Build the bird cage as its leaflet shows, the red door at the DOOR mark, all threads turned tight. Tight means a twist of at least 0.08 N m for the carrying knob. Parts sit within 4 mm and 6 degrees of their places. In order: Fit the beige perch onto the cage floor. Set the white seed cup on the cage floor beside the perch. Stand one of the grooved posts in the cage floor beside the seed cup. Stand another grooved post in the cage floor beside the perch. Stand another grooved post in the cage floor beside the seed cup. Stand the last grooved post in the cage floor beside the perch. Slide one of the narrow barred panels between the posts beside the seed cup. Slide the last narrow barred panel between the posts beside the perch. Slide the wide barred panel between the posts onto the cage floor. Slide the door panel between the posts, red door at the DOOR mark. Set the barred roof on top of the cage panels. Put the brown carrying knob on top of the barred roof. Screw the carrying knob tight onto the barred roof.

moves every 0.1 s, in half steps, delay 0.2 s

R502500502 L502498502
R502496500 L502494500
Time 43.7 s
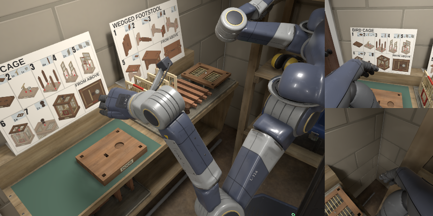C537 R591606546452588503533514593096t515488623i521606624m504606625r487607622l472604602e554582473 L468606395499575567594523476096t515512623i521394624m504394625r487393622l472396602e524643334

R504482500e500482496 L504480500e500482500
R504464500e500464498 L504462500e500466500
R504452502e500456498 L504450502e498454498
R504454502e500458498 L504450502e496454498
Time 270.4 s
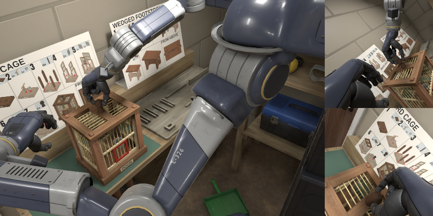C537 R440619419496600502404496528012t515529624i516566625m507545570r490542562l478541555e520553469 L420609370505582557493557418035t515478624i521429626m504429626r487428622l472426609e485596305

Rt501496499i499504500
Rt496497500i504503500
Rt488500500i511499500
Rt483505500i516495500
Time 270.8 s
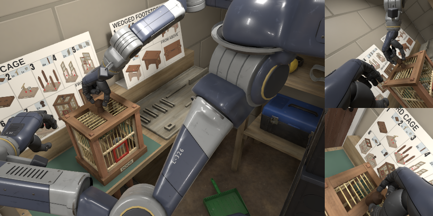C537 R440619419496600502404496528017t517525624i515570625m507545570r490542562l478541556e520553469 L420609370505582557493557418035t515478624i521429626m504429626r487428622l472426609e485596305

Rt484508500i514492500
Rt493509500i506492500
Rt502510500i498491499
Rt508511499i494489498
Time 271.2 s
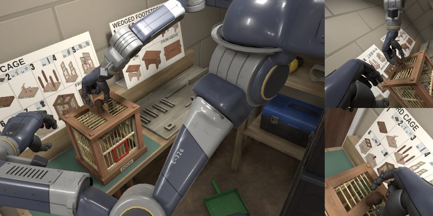C537 R440619419496600502404496528010t499529624i532565625m507545570r490542562l478541556e520553469 L420609370505582557493557418035t515478624i521429626m504429626r487428622l472426609e485596305

Rt510507500i495492498
Ri496494498
Rt509505499i495494498
Rt510506498i494495497
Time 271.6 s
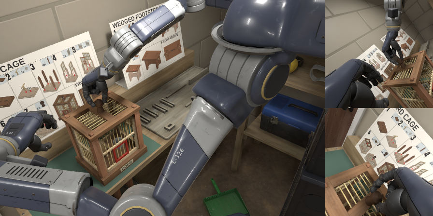C537 R440619419496600502404496528003t502534624i529560625m507545570r490542562l478541556e520553469 L420609370505582557493557418035t515478624i521429626m504429626r487428622l472426609e485596305

Rt511506498i493495497
Rt512507498i493494497
Rt512508497i493493497
Rt510509497i493492497
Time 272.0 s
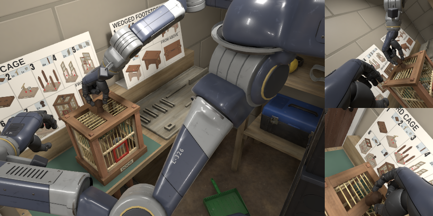C537 R440619419496600502404496528009t507531624i524564625m507545570r490542562l478541556e520553469 L420609370505582557493557418035t515478624i521429626m504429626r487428622l472426609e485596305

Rt509510497
Rt504500500i496500500
Rt502497500i498503500
Rt501495500i499504500
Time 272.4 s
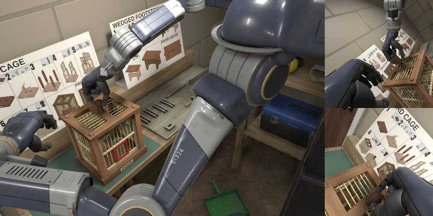C537 R440619419496600502404496528012t516529624i516566625m507545570r490542562l478541556e520553469 L420609370505582557493557418035t515478624i521429626m504429626r487428622l472426609e485596305

Rt498496500i502503500
Rt491499500i508501500
Rt485504500i515497500
Rt484508500i516493500
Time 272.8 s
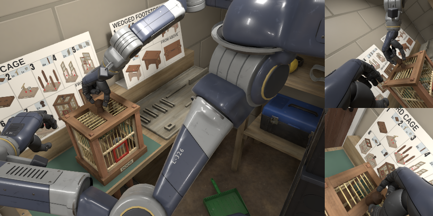C537 R440619419496600502404496528019t516524624i516571625m507545570r490542562l478541556e520553469 L420609370505582557493557418035t515478624i521429626m504429626r487428622l472426609e485596305

Rt490509500i510492500
Rt498509499i501491499
Rt506511499i495490498
Rt508510498i493490497
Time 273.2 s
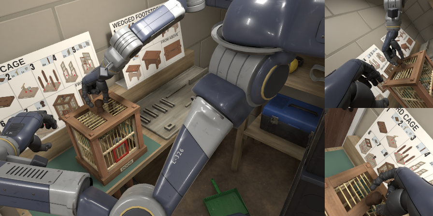C537 R440619419496600502404496528008t499532625i533563625m507545570r490542562l478541556e520553469 L420609370505582557493557418035t515478624i521429626m504429626r487428622l472426609e485596305

Rt509506499i495493498
Rt509505499i495494498
Rt510505499i495494498
Rt511506499i494494498
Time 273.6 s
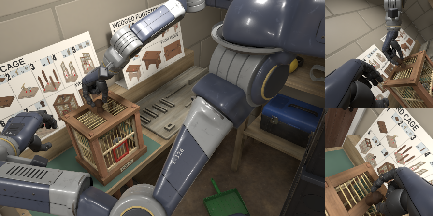C537 R440619419496600502404496528003t502534624i529561625m507545570r490542562l478541556e520553469 L420609370505582557493557418035t515478624i521429626m504429626r487428622l472426609e485596305

Rt511506498i493494497
Rt512507497i493494497
Rt511509497i493492497
Rt510510497i494491497
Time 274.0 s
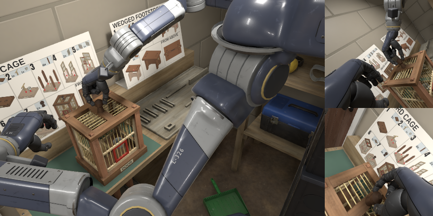C537 R440619419496600502404496528010t508530625i523564625m507545570r490542562l478541556e520553469 L420609370505582557493557418035t515478624i521429626m504429626r487428622l472426609e485596305

hold
Rt503499500i498502500
Rt501496499i499505500
R504498500t500496500i500505500
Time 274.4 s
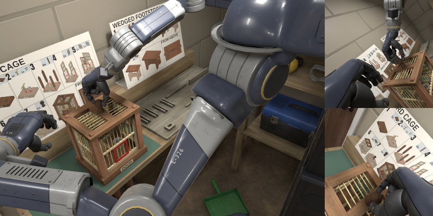C537 R440619419496600502404496528012t517528624i515566625m507545570r490542562l478541556e520553469 L420609370505582557493557418035t515478624i521429626m504429626r487428622l472426609e485596305

Rt494497500i505502500
Rt487501500i512498500
Rt483506500i516494500
Rt487509500i513492500
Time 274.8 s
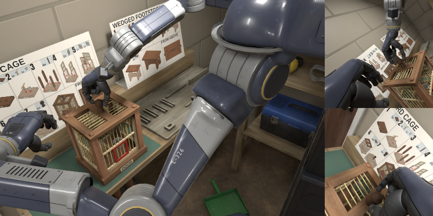C537 R440619419496600502404496528019t514524624i518571625m507545570r490542562l478541556e520553469 L420609370505582557493557418035t515478624i521429626m504429626r487428622l472426609e485596305

Rt495509500i505492500
Rt503510499i497490498
Rt508511499i494489498
Rt509507500i495493498
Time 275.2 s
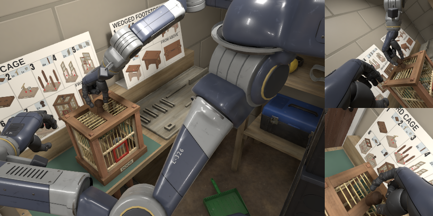C537 R440619419496600502404496528005t500533624i532562625m507545570r490542562l478541556e520553469 L420609370505582557493557418035t515478624i521429626m504429626r487428622l472426609e485596305

Ri495494498
Rt509505499
Rt510506498i494494497
Rt511506498i493494497
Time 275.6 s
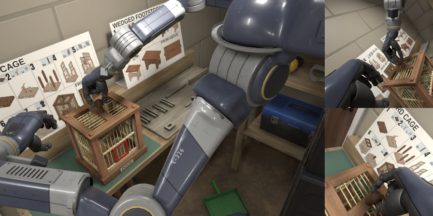C537 R440619419496600502404496528004t502534625i528561625m507545570r490542562l478541556e520553469 L420609370505582557493557418035t515478624i521429626m504429626r487428622l472426609e485596305

Rt512507497i492494497
Rt512508497i493493497
Rt511509497i494491497
hold
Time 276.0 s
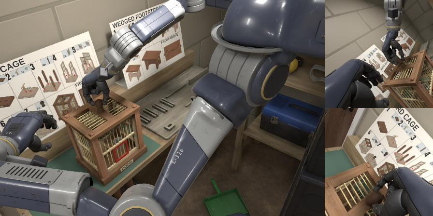C537 R440619419496600502404496528010t509530624i521565625m507545570r490542562l478541556e520553469 L420609370505582557493557418035t515478624i521429626m504429626r487428622l472426609e485596305

Rt504500500i497500500
Rt501497500i498503500
Rt501496500i499505500
Rt497497500i503503500
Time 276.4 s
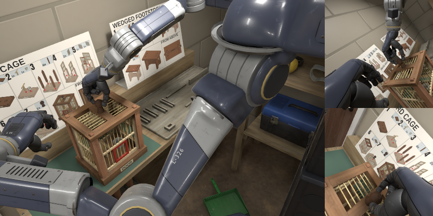C537 R440619419496600502404496528013t517528624i515567625m507545570r490542562l478541556e520553469 L420609370505582557493557418035t515478624i521429626m504429626r487428622l472426609e485596305

Rt490499500i510500500
Rt484504500i515495500
Rt484508500i515493500
Rt491509499i508492499
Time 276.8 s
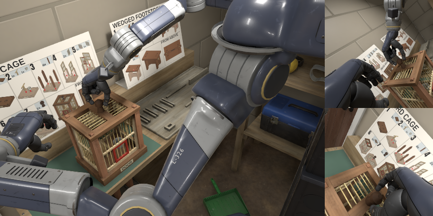C537 R440619419496600502404496528018t511525625i521570625m507545570r490542562l478541556e520553469 L420609370505582557493557418035t515478624i521429626m504429626r487428622l472426609e485596305

Rt500510499i500491499
Rt507511499i494490498
Rt508510499i494490498
Rt509506500i495494498
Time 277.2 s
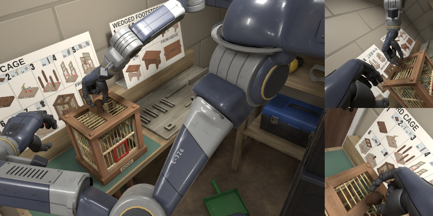C537 R440619419496600502404496528003t500534624i531560625m507545570r490542562l478541556e520553469 L420609370505582557493557418035t515478624i521429626m504429626r487428622l472426609e485596305

Rt509505499i495494498
Rt510505499i494495498
Rt511505498i493494497
Rt512506498i493494497
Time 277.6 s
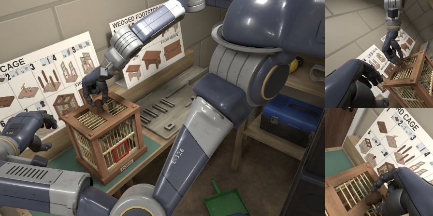C537 R440619419496600502404496528005t503533624i528561625m507545570r490542562l478541556e520553469 L420609370505582557493557418035t515478624i521429626m504429626r487428622l472426609e485596305

Rt512507497i493493497
Rt511509497i494492497
Rt509510497i495491497
Rt507511497
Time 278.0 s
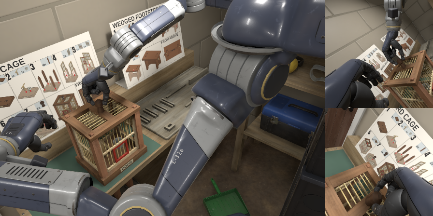C537 R440619419496600502404496528011t511529624i520565625m507545570r490542562l478541556e520553469 L420609370505582557493557418035t515478624i521429626m504429626r487428622l472426609e485596305

Rt503498500i498502500
Rt501496500i499505500
Rt498496500i500504500
Rt492498500i506502500
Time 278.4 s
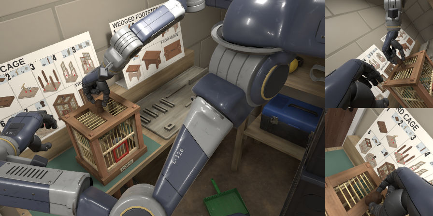C537 R440619419496600502404496528014t518527624i515568625m507545570r490542562l478541556e520553469 L420609370505582557493557418035t515478624i521429626m504429626r487428622l472426609e485596305

Rt485502500i513497500
Rt483507500i516493500
Rt489508500i512492500
Rt497509499i503492499
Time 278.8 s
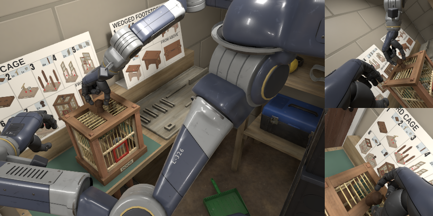C537 R440619419496600502404496528016t507526625i524569625m507545570r490542562l478541556e520553469 L420609370505582557493557418035t515478624i521429626m504429626r487428622l472426609e485596305

Rt505510499i497490498
Rt508511499i494490498
Rt509506500i495493499
Ri495494498
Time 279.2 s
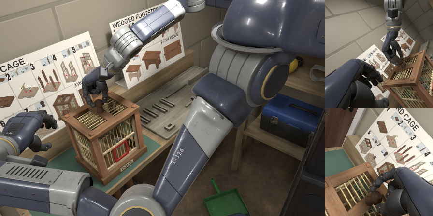C537 R440619419496600502404496528003t501535624i530560625m507545570r490542562l478541556e520553469 L420609370505582557493557418035t515478624i521429626m504429626r487428622l472426609e485596305

Rt509505499i494495498
Rt510506498i494495497
Rt511506498i493494497
Rt512507497i493493497
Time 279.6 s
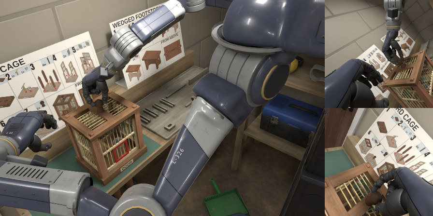C537 R440619419496600502404496528006t503533625i527562626m507545570r490542562l478541556e520553469 L420609370505582557493557418035t515478624i521429626m504429626r487428622l472426609e485596305

Rt512508497i493492497
Rt511510497i494491497
hold
Rt503500500i498501500
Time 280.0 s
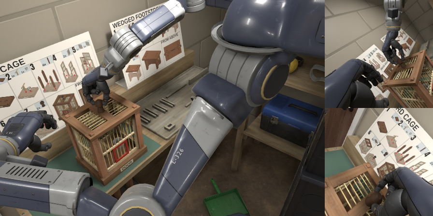C537 R440619419496600502404496528012t513528624i518566625m507545570r490542562l478541556e520553469 L420609370505582557493557418035t515478624i521429626m504429626r487428622l472426609e485596305

Rt501497500i499504500
Rt500496500i499505500
Rt496497500i504503500
Rt488500500i511499500
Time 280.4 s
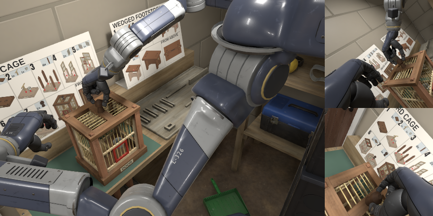C537 R440619419496600502404496528015t517527624i515569625m507545570r490542562l478541556e520553469 L420609370505582557493557418035t515478624i521429626m504429626r487428622l472426609e485596305

Rt483505500i516494500
Rt484508500i514492500
Rt493509499i506492499
Rt502510499i498491499
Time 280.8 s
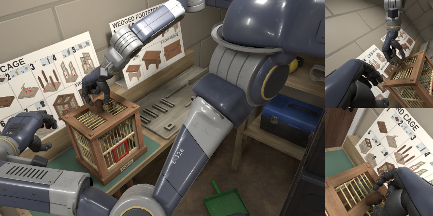C537 R440619419496600502404496528014t503527625i528567625m507545570r490542562l478541556e520553469 L420609370505582557493557418035t515478624i521429626m504429626r487428622l472426609e485596305

Rt508511499i494490498
Rt510507499
Ri496494498
Rt509505499i495494498
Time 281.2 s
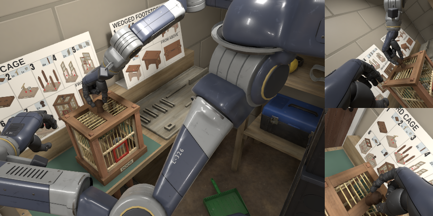C537 R440619419496600502404496528002t500535624i530560625m507545570r490542562l478541556e520553469 L420609370505582557493557418035t515478624i521429626m504429626r487428622l472426609e485596305

Rt510505499i494494498
Rt511506498i493494497
Rt512507498i493494497
Rt512508497i493493497
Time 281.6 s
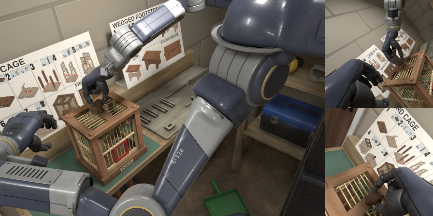C537 R440619419496600502404495528007t504532624i526562626m507545570r490542562l478541556e521553469 L420609370505582557493557418035t515478624i521429626m504429626r487428622l472426609e485596305

Rt511509497i494492497
Rt509510497i495491497
Rt504500500i496500500
Rt503498500i498503500
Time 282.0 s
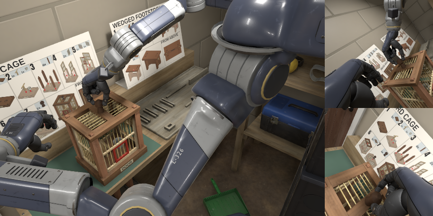C537 R440619419496600502404496528012t514529624i518566625m507545570r490542562l478541556e520553469 L420609370505582557493557418035t515478624i521429626m504429626r487428622l472426609e485596305

Rt501496500i499504500
Rt498497499i501503499
Rt491499500i508501500
Rt485503500i515497500
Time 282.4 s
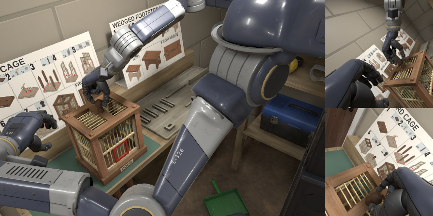C537 R440619419496600502404496528017t517526624i515570625m507545570r490542562l478541556e520553469 L420609370505582557493557418035t515478624i521429626m504429626r487428622l472426609e485596305

Rt484507500i516493500
Rt490508500i510492500
Rt498509499i501491499
Rt505511499i495490498
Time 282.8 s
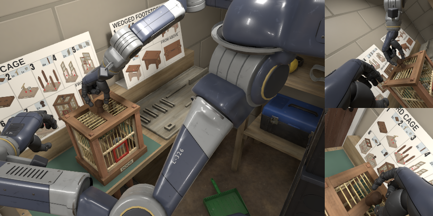C537 R440619419496600502404496528012t501529624i531566625m507545570r490542562l478541556e520553469 L420609370505582557493557418035t515478624i521429626m504429626r487428622l472426609e485596305

Rt508510499i494490498
Rt508506500i495493498
Rt509505499i495494498
Rt510505499i495495498
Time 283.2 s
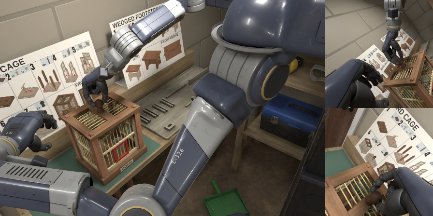C537 R440619419496600502404496528002t501535624i529560625m507545570r490542562l478541556e520553469 L420609370505582557493557418035t515478624i521429626m504429626r487428622l472426609e485596305

Rt511506498i494495497
Rt511506498i493494497
Rt512507497i493494497
Rt511509497i493492497
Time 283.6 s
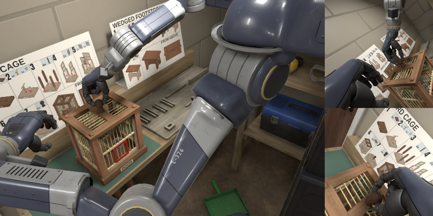C537 R440619419496600502404496528008t506531624i525563625m507545570r490542562l478541556e520553469 L420609370505582557493557418035t515478624i521429626m504429626r487428622l472426609e485596305

Rt510510497i495491497
hold
R504498500t503499500i497502500
Rt501496500i498505500
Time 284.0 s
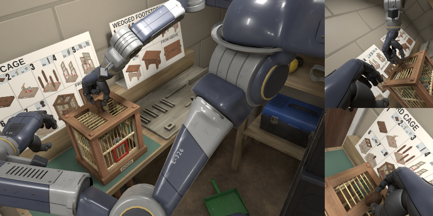C537 R440619419496600502404496528012t516529624i516566625m507545570r490542562l478541556e520553469 L420609370505582557493557418035t515478624i521429626m504429626r487428622l472426609e485596305

Rt500496500
Rt494497500i505502500
Rt487501500i512498500
Rt483506500i516494500
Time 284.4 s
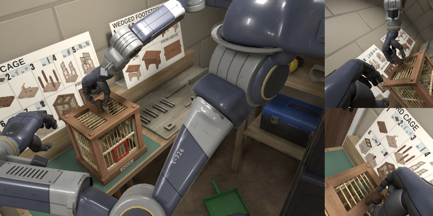C537 R440619419496600502404496528018t517525624i514570625m507545570r490542562l478541556e521553469 L420609370505582557493557418035t515478624i521429626m504429626r487428622l472426609e485596305

Rt487509500i513492500
Rt495509499i505492499
Rt504510499i498490498
Rt508510499i494490498
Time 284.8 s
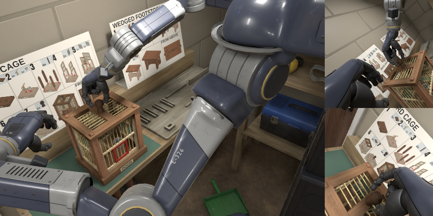C537 R440619419496600502404496528009t499531625i532564625m507545570r490542562l478541556e520553469 L420609370505582557493557418035t515478624i521429626m504429626r487428622l472426609e485596305

Rt509506500
Ri495494498
Rt509505499i495494498
Rt510506498i494495497
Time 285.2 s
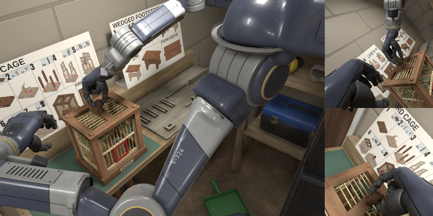C537 R440619419496600502404496528003t502534624i529560625m507545570r490542562l478541556e521553469 L420609370505582557493557418035t515478624i521429626m504429626r487428622l472426609e485596305

Rt511506498i493494497
Rt511507497i492494497
Rt512508497i493493497
Rt511509497i494492497
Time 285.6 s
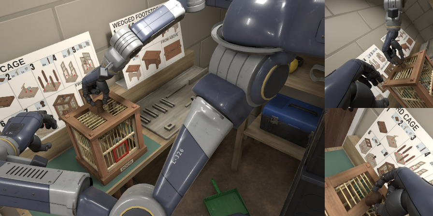C537 R440619419496600502404496528009t507531624i524564625m507545570r490542562l478541556e520553469 L420609370505582557493557418035t515478624i521429626m504429626r487428622l472426609e485596305

hold
Rt504500500i497500500
Rt501497500i498503500
Rt501496500i499504500
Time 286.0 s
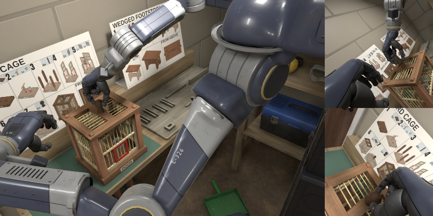C537 R440620419496600502404496528012t517529624i516566625m507545570r490542562l478541556e521553469 L420609370505582557493557418035t515478624i521429626m504429626r487428622l472426609e485596305

Rt497497500i503503500
Rt490499500i510500500
Rt484504500i515496500
Rt484508500i515493500
